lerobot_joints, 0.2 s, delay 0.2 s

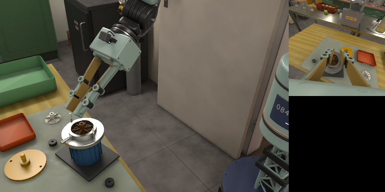R joints 27 40 120 122 39 22, 872 -235 210, 76 20 -61, 26 -96 1, 29. Torso joints 162. Camera 1039 391 671, -44 -70 -57, -84 54 0
{"j1.pos": 27.5, "j2.pos": 39.8, "j3.pos": 119.5, "j4.pos": 121.8, "j5.pos": 38.6, "j6.pos": 21.6, "grip.pos": 17, "t1.pos": 162.1}

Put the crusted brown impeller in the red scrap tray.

{"j1.pos": 27.0, "j2.pos": 39.7, "j3.pos": 122.2, "j4.pos": 125.7, "j5.pos": 39.9, "j6.pos": 18.6, "grip.pos": 17, "t1.pos": 162.0}
